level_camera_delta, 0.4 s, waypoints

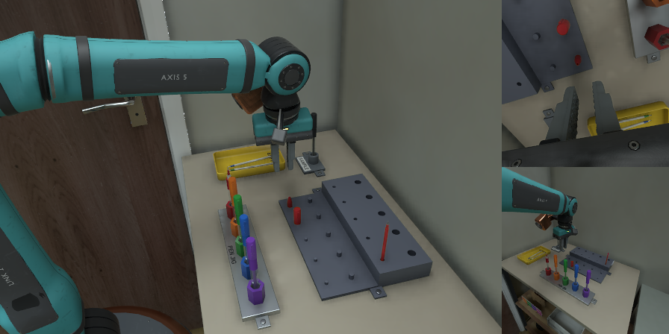R 31 470 705, -1 99 11, -99 1 -11, 18. Camera 597, -4 56 83, 100 8 0

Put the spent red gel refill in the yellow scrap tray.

R469452491535527500500
